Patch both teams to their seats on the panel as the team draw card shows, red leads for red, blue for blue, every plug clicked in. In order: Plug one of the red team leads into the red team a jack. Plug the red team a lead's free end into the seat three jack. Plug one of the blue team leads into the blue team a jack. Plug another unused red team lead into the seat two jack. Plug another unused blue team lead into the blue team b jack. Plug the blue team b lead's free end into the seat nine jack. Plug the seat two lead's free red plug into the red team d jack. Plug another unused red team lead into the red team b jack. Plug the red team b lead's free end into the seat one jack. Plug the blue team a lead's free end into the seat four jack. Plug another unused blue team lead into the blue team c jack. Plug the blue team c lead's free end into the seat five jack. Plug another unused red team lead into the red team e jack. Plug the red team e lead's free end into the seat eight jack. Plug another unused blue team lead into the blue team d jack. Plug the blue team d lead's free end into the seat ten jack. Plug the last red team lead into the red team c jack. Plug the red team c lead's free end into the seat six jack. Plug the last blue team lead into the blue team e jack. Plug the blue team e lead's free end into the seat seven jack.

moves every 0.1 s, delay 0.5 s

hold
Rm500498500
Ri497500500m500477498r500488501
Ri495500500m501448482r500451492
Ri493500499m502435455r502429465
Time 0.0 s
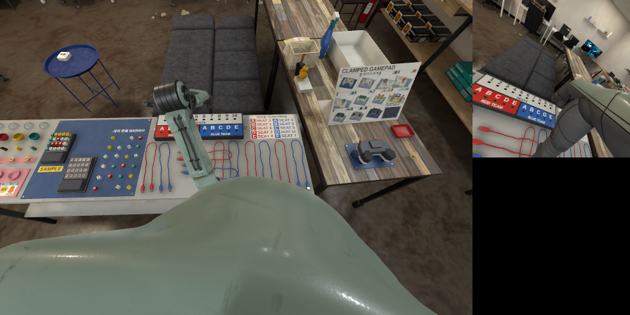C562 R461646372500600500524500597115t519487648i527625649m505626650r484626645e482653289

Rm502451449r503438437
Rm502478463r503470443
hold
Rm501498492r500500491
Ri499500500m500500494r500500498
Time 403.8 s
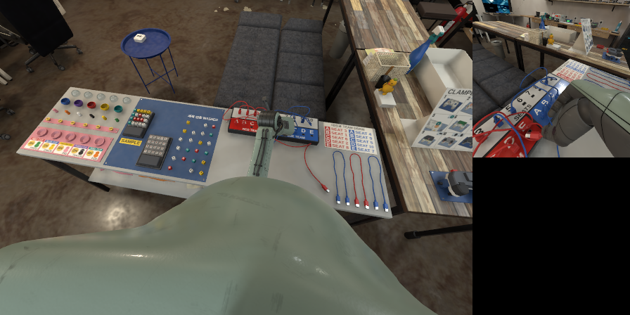C562 R549690392483590540598512515011t519535649i521577650m508553590r487548580e509658280

hold
R500501500499499499500
hold
hold
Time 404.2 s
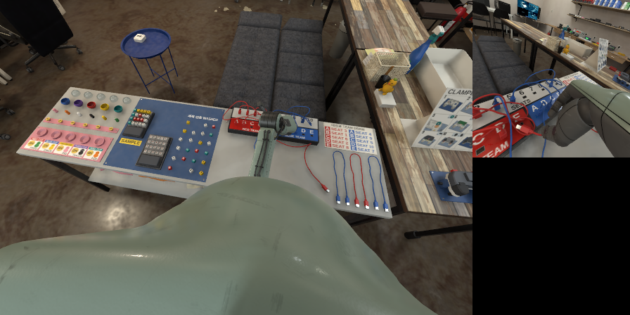C562 R550691389487596525593502537011t519535649i521577650m508553590r487548580e510658279

hold
R494504504502502499500t500503500i500497500
R488510508504504498500t500504499i500496499m500500499r500500499
R488518508506505496500t500501500i500499500m500499500r500501500
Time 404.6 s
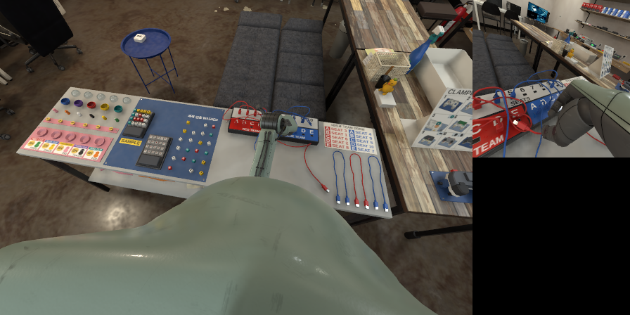C562 R551692388490597522590500543011t519535649i521577650m508553590r487548580e510659278

R490523505506506496500t500501500i500499500m499500500
R494523502505505497500t500504499i500496499m500500499r500500499
R498520501504503498500t500499500i500501500m500501500r500499500
R499515500t500503499i500497499m500500499r500500499
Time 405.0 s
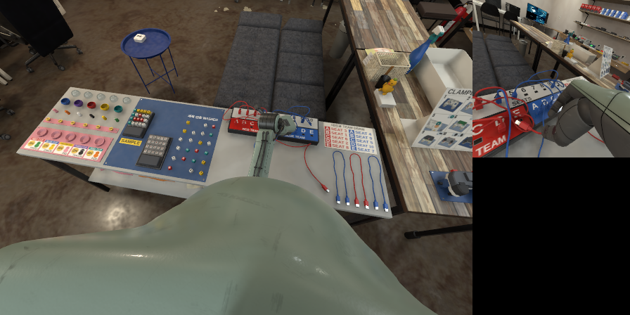C562 R549693389491597523591498541009t519536649i521576650m508553590r487548580e509659278

R500510499t500499501i500501501m500500501r500500501
R500505499t500501500i500498500r500501500
R500502500t501505499i501495499m500500498r500500498
Rt500499500i500501500m500500501r500500501
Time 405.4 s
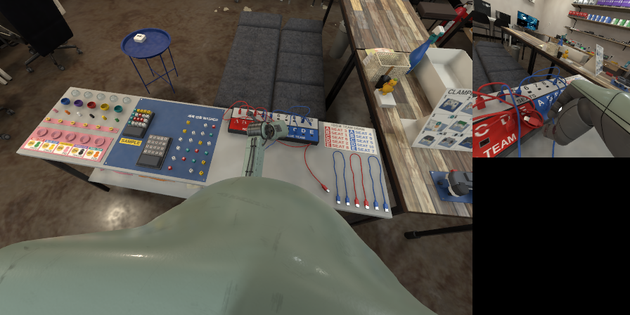C562 R546702392498595531594490534004t520540648i521573650m508552589r487549579e506660275

Rm500500501r500500501
Rm500500501
hold
Rt500501500i500499500
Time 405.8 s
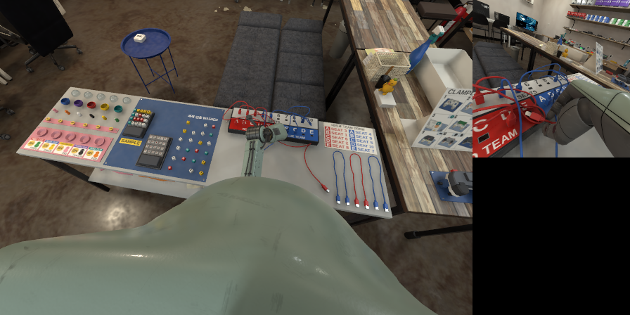C562 R546706391499595532594490533004t519540648i521572650m508552589r487549580e506660274

Rt500504500i500496500
hold
Rt500504500i500496500
Rt500503500i501496500
Rt500503500i501496500
Rt500503500i501496500
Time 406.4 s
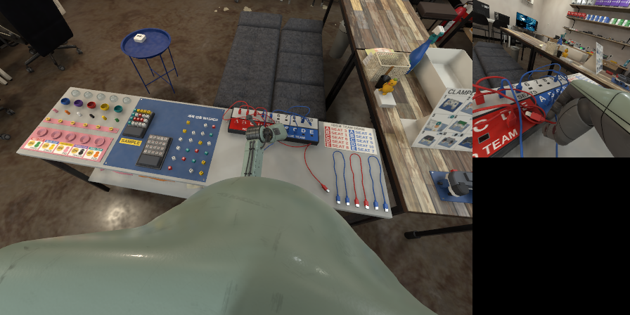C562 R546706392499595532594490533005t519539648i521573650m508553590r487549580e506660274

Rt500504500i500496500
Ri500495500
Rt500505500
Rt500506500i501494499
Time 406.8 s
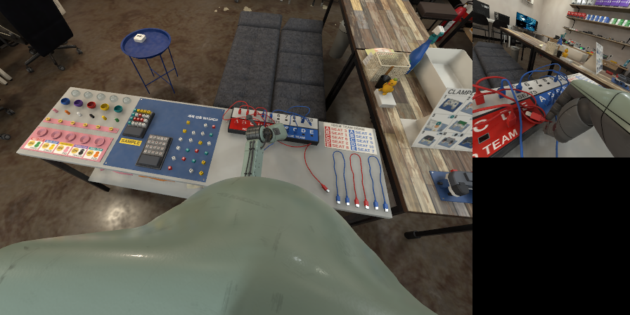C562 R546706392499595532594490533000t520543648i522569650m508553589r487549580e506660274

Rt500508499i501494498
Rt500505499i501496499
Rt501509497i502490497m500500499r500500498
Rt501513495i503484495m500500496r500500496
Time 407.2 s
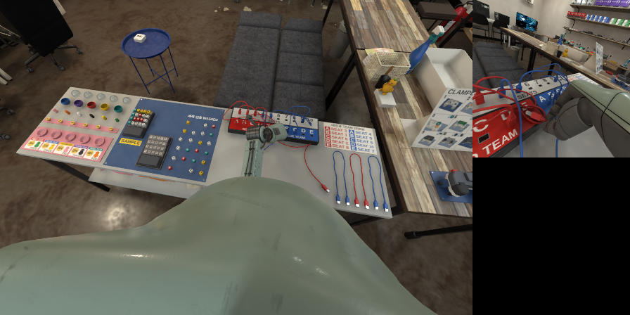C562 R546706392499595532594490533000t520545649i522565651m508553589r487549580e506660274

Rt501516494i503482494
Rm500500496r500500496
Rm500500496r500500497
Rt500518494m500500496r500500497
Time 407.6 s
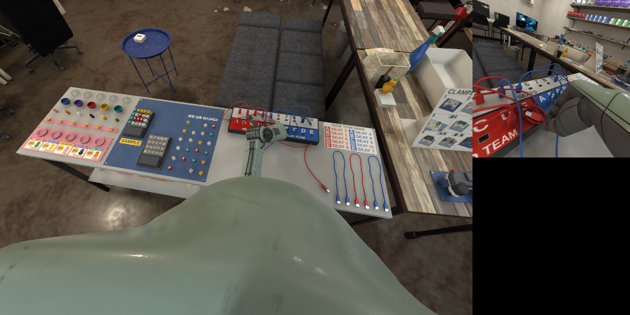C562 R546706392499595532594490533000t520547650i522566651m508553589r487549580e506660274

Rm500500496r500500497
Rm500500496r500501497
Rr500501497
Rm500500497r500501497
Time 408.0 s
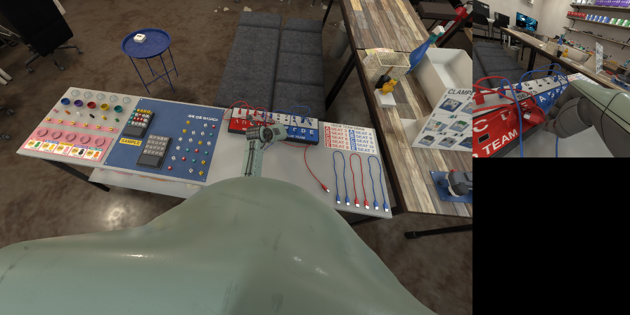C562 R546706392499595532594490533000t521545650i523563651m508553585r487549575e506660274

Rm500501497r500501497
hold
Rm500501498r500501498
Rr500501499
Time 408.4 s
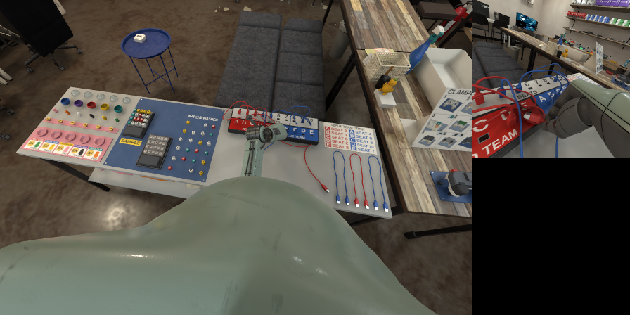C562 R546706392499595532594490533000t521545650i523563651m508553580r487549572e506660274

Rt500517494
R500498500t500511496i501491497m500499503r500500502
R500495500t499500498i499503499m500499507r500497507
R501491500501497504500t499493499i498512500m500497510r500498508
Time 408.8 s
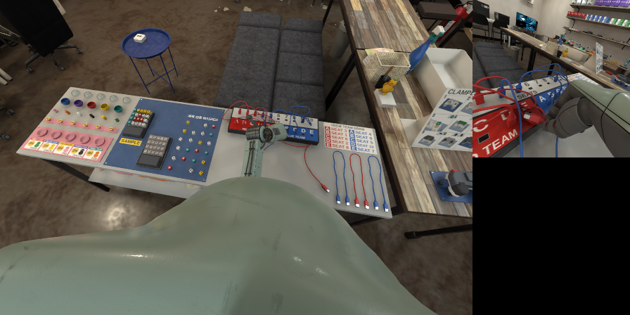C562 R546706392499595532594490533000t521545650i523563651m508554576r487551568e506660274

R502489501501494508500t499492499i498513499m500499509r500499507
R501488504501492511500t499491500i497513499m500500507r500500507
R499488508501491513500t500496500i499505500m500500503
R498493509501491513500t500499500i499501500m500501502r500499503
R498498509501491513500t500501500
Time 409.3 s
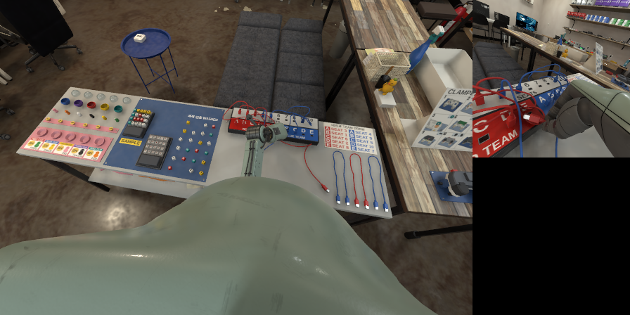C562 R546705392498595532594491534000t520544649i523564651m508553580r487549572e506660274

R500500506502491513500
R502501502502492512500i500499500
R502501500501495507500
hold
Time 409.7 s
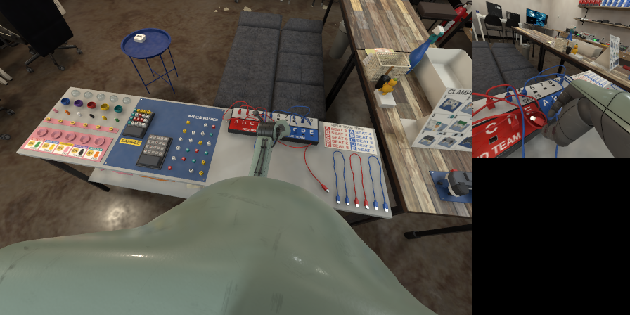C562 R545700394480592533590504544009t519536649i521577650m508552589r487549579e509660276

hold
R500500500500500500500
hold
hold
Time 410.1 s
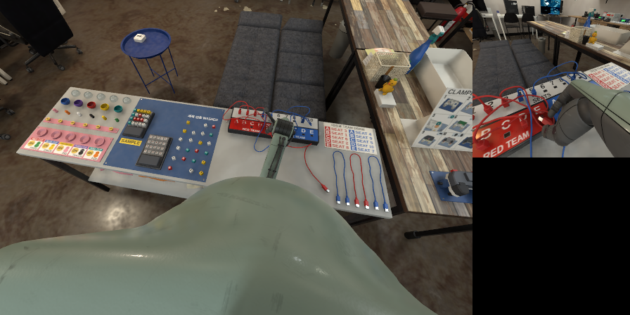C562 R544700396459586531581519555008t519537649i521576650m508553589r487548580e514658279

hold
R500501499506503498500
R500502498512506495500
R499503497514508494500
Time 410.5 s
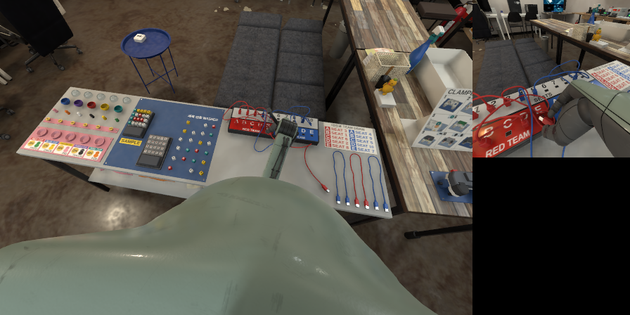C562 R544700396456585530580521557008t519537649i521576650m508553589r487548580e515658279

R500504498515508495500
R500507498515507495500
R499509498513506495500
R499509499508504497500
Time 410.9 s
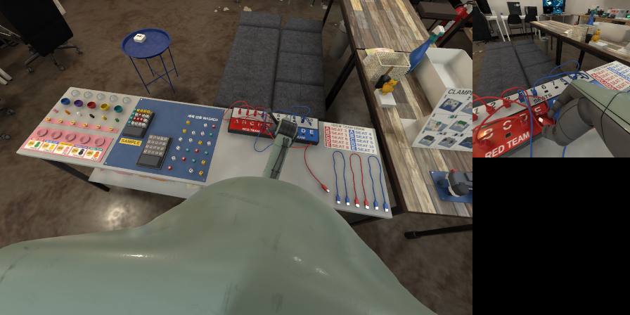C562 R544700396458584534581518556008t519537649i521576650m508553589r487548580e513658277

R499508499
R500506500
R500506500
R500504500
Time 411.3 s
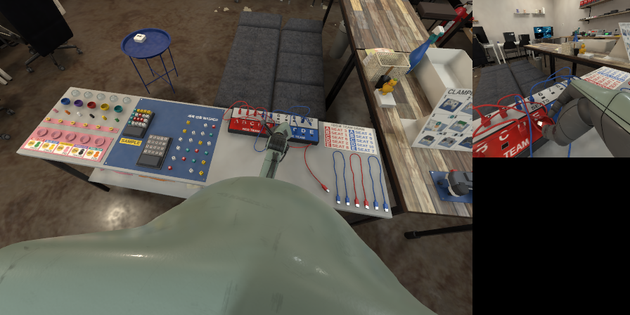C562 R545702396470577556587499549008t519537649i521576650m508553589r487548580e508662266

R500502500
hold
hold
hold
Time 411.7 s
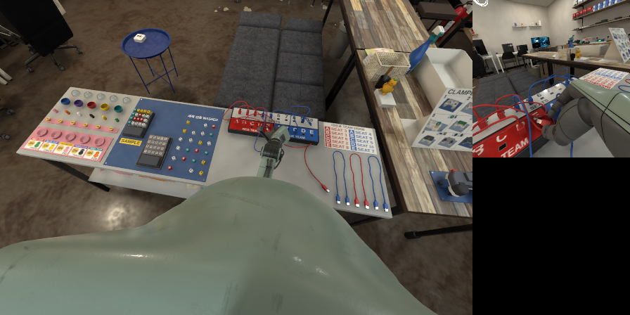C562 R545705396474574562589493545008t519537649i521576650m508553589r487548580e507662263

hold
Rt500501500i500499500
R500501500t500504500i500496500
hold
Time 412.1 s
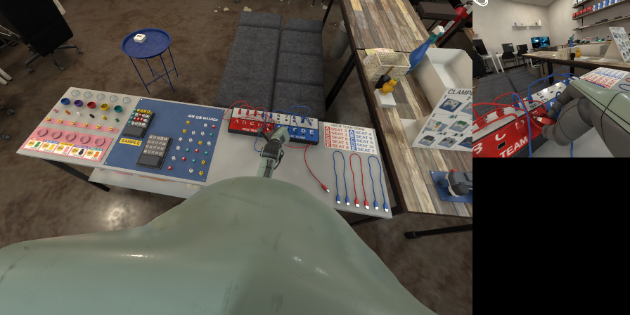C562 R545706396474574562589493545008t519537649i521576650m508553589r487548580e507662263

Rt500504500i501495500
Rt500505500i501494500
Rt500504499i501496499r500500499
Rt500509497i501491497m500500497r500501497
Rt501515496i502485495m500500496r500500496
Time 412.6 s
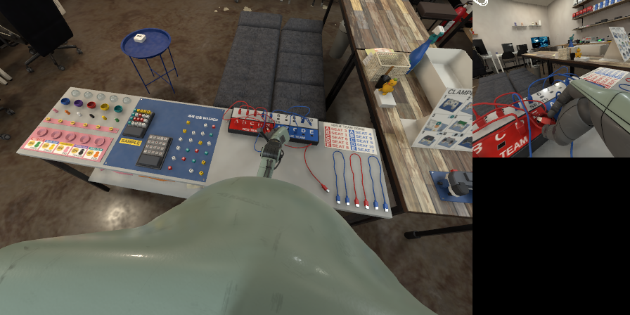C562 R545706396474574562589493545007t519538649i521575650m508553589r487548580e507662263

Rt501515496
Ri502485496m500500496r500500497
Rt501515495i502485495m500500496r500500497
Rt501510497i502489497r500500497
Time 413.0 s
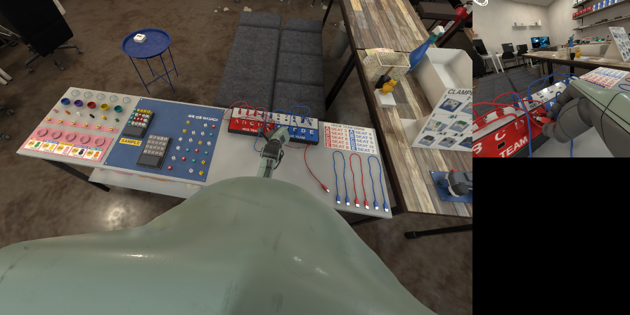C562 R545706396474574562589493545003t520540649i521572651m508553589r487548580e507662263

Rt501512497i502487496m500500496r500500497
Rt501513496i503486495m500500496r500501497
Rt501512497i502487496r500501497
Rt501514496i502486495m500500497r500501497
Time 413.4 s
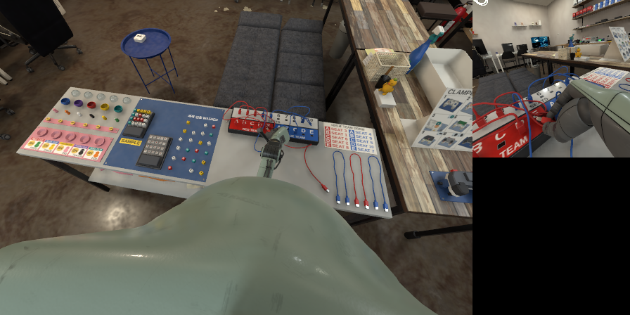C562 R545706396474574562589493545000t520542649i521571650m508553585r487548576e507662263

Rt501512497i502487496m500501497r500501497
Rt501516495i502483494r500501498
Rt502524491i504476490r500502499
Rt502526490i504474489
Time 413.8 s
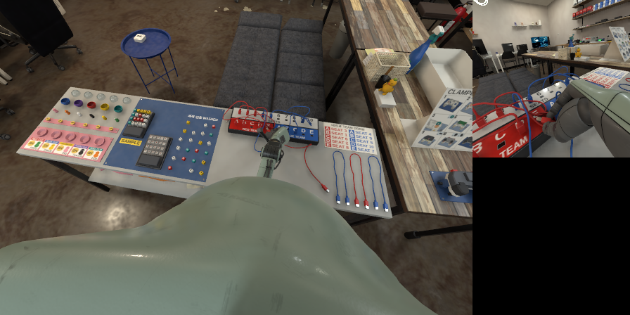C562 R545706396474574562589493545000t520542649i521571651m508553580r487549572e507662263

Ri505474489
Rr500500499
hold
hold
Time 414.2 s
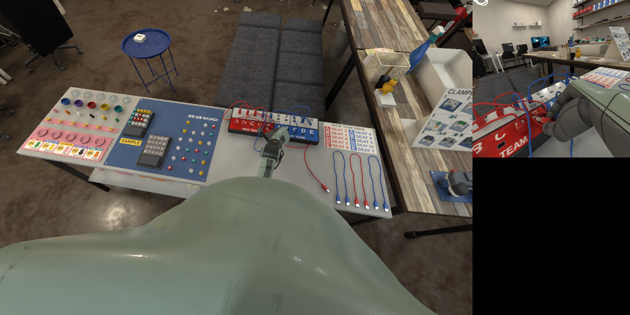C562 R545706396474574562589493545001t520543649i521570651m508554576r487550568e507662263

R500494501
R500486501499500499500
R499482501497498494500t502518494i503480493m500500499
R498482502495495489500t501511497i502487496
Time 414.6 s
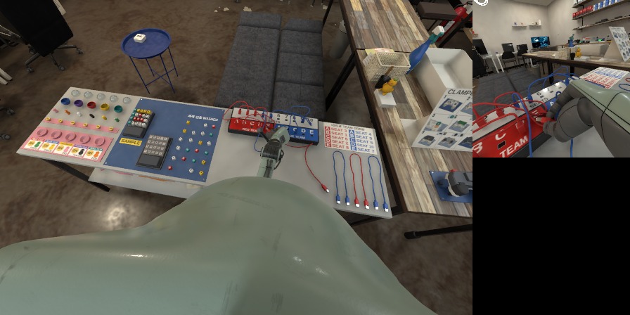C562 R545706396474574562589493545000t519544648i521570650m508554576r487552568e507662263

R498486503492494485500
R497489504490493482500
R496491504490492481500
R497493503490492481500
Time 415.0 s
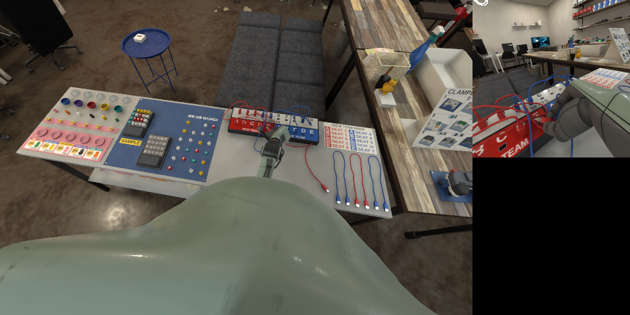C562 R545703396474575561589493545000t519544648i522570650m508554576r487551567e506662263

R497493503490492481500
R496493504490492481500
R496495504489492481500
R496495504489492480500
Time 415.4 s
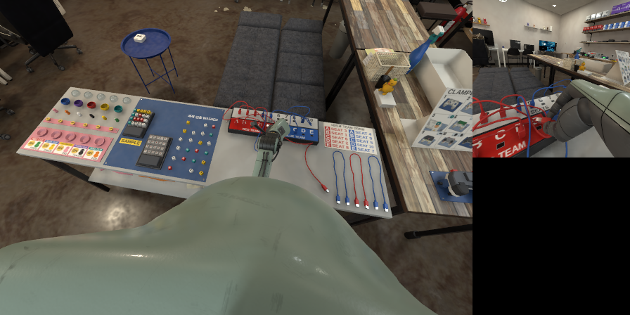C562 R544697397487585550582480554000t519543649i521571651m508554575r487551567e506662266

R495495504490492481500
R495496504490493481500
R495496505490493481500
R495497507491492482500
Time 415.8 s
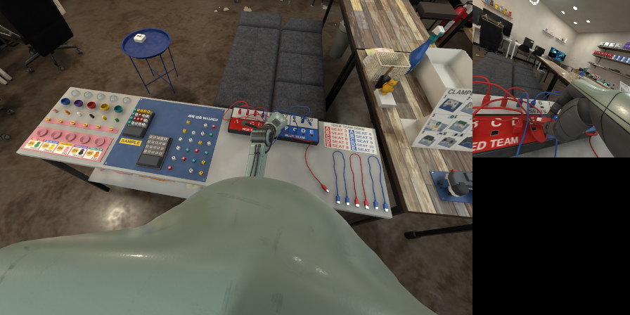C562 R544694398509593536566468568000t519543649i521571651m508554575r487551567e506661270

R495500506492493484500
R495502505493495487500
R496503506494496490500
R497504505496497493500
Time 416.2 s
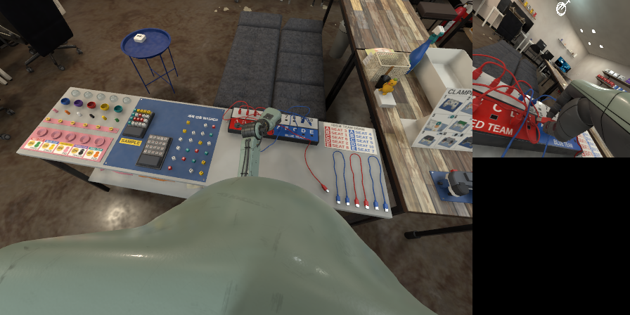C562 R543692399534591523547463580000t519543649i521571651m508554575r487551567e504660274

R498503503
R499501501500499499500
hold
hold
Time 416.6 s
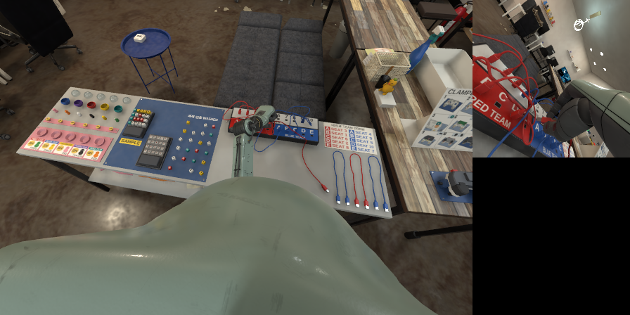C562 R542692401554583515529465589000t519543649i521571651m508554575r487551567e502659278

hold
hold
hold
hold
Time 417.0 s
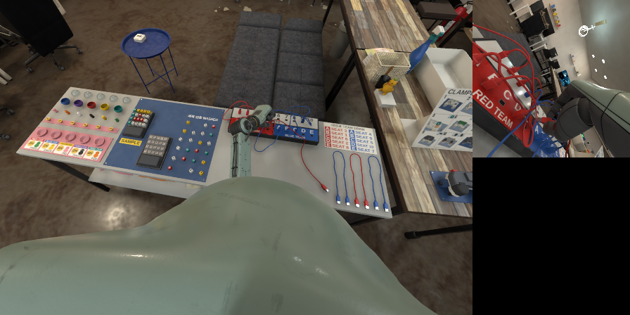C562 R541693403559580514524467591000t519543649i521571651m508554575r487551567e502659279

R501500499
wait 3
R500506499500513505500
R499512498500523509500
R498513500500516507500t502512496
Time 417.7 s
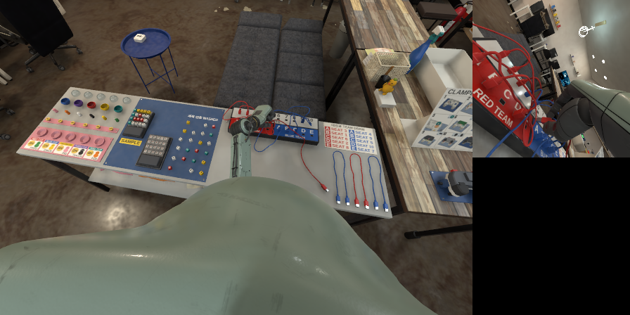C562 R541693402559580514524466591000t519543649i521571651m508554575r487551567e502659279

R500513501t502515495i502484494
R501510501t502513496i502486495
R501506502t501510497i502487496
R501504502
R500505501
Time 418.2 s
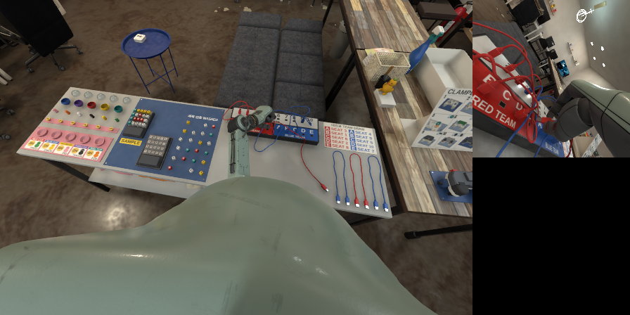C562 R541696402554584503544469584000t519543649i521571651m508554575r487551567e501656286

R501503499
R502501497
R503501496499500499500
R502501497497500498500
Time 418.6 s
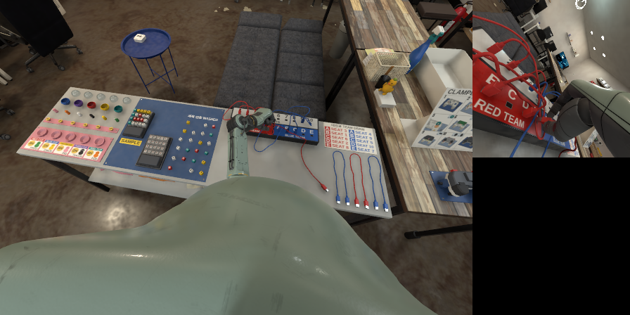C562 R541700402553585502546470583000t520544648i521571651m508554575r487551567e501656287

R500501501493499495500
R497502505488497491500
R495503506485495490500
R495503506485494490500t499511496i502486495
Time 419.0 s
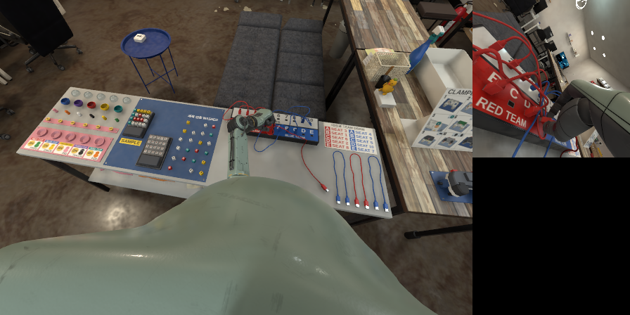C562 R542702401553585502546470584000t520544648i521571651m508554575r487551567e501656287

R496504505488496492500
R496506505491499495500t502514496i503484495
R497507505493505496500t502517495i503482494
R498507505495510497500t503519494i503480493
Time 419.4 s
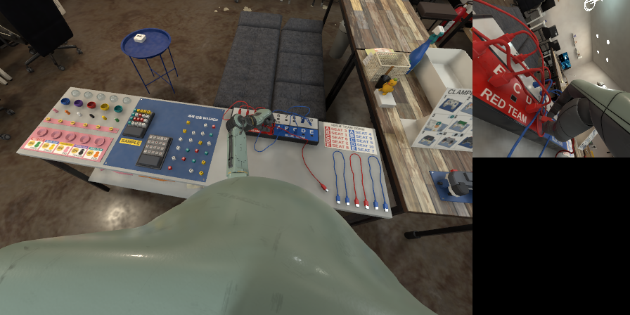C562 R542702402559580494542475587000t521544649i521571651m508554575r487551567e500654291

R498506505496512498500t504521492i504476490
R499505503498513499500t505522492i504475490
R500504501500511501500t506522492
R500504499500503501500t505523492
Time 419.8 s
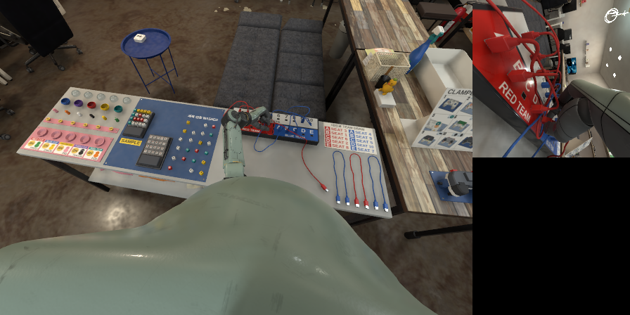C562 R540702404569570484534487593000t519544648i521570650m508554575r487551567e498650299

R499504496500497501500
R499504494500495501500
R499504494499496500500
R499504495499498500500
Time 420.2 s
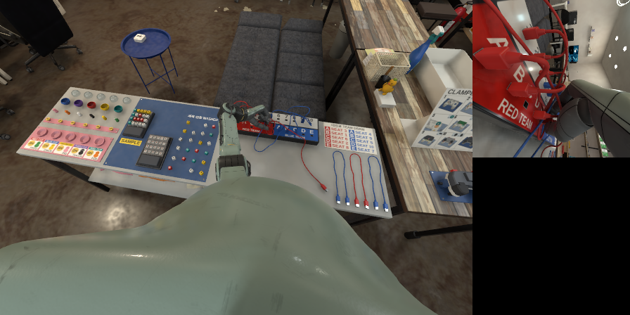C562 R540703406569566468549490587000t516544648i521570650m508554575r487551567e495638314

R500504496
hold
hold
R501504499t506527489i506470487m500500501r500500501
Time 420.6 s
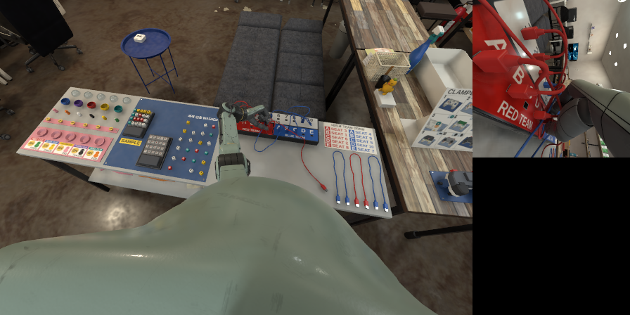C562 R540703405569566470548490587000t517544648i521570651m508554575r487551567e495640313

R502505501t508541479i509456476
R502506500501501501500t509546474i511452471
R501508499t510547474
R501510498502500501500i511452471
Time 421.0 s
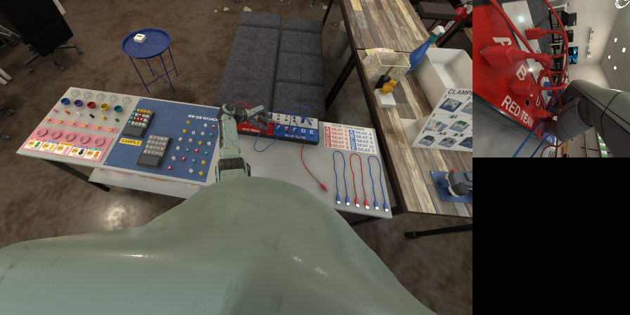C562 R539703405570565471546490588000t517545648i521571651m508554575r487551567e495642310

R500512497502500501500r500500499
R501514496501501500500
R501515496501501500500
R502516495501501501500
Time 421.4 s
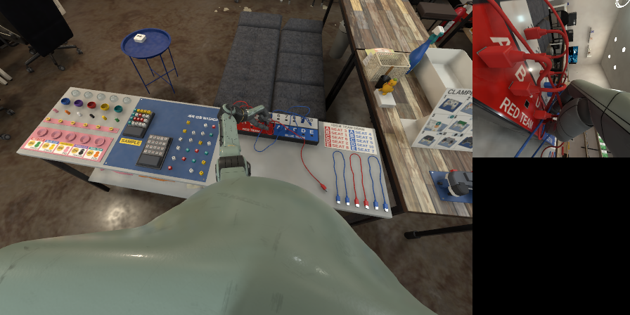C562 R540704406570566471546490588000t516546648i521570650m508554576r487551568e496641312

R502516495501500501500
hold
hold
hold
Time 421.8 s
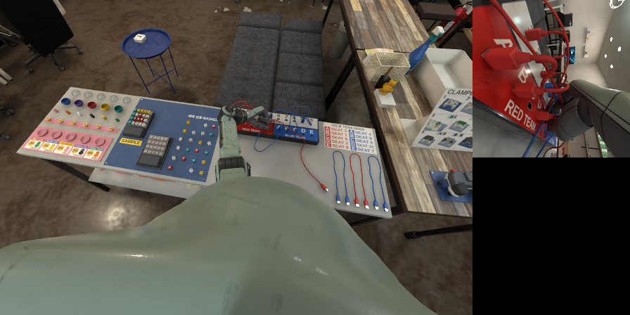C562 R540705406570566474546486588000t510550646i521572651m508554576r487551567e496641312

R503511497t517537481i510454474m500500501r500500501
R502508498t514518493i505472488m500498504r500498505
R501504499498499501500t512496502i501495498m500500507r500497508
R501502499497497502500t511487503i499504499m500499508r500498507
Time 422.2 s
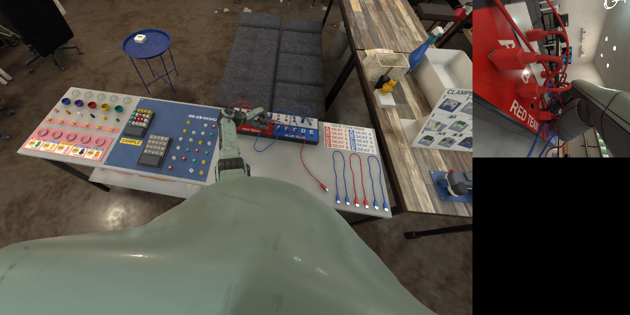C562 R539706406571567476546482587000t507551645i521571651m508554575r487551567e495642312

R501502499496494502500t512487503i497505500m500500509r500499507
R503500498495491502500t509489502i498505500m500500508r500500506
R504496497495490503500t504494501i498505500m500500507
R504493497495490503500i499502500m500500507r500500502
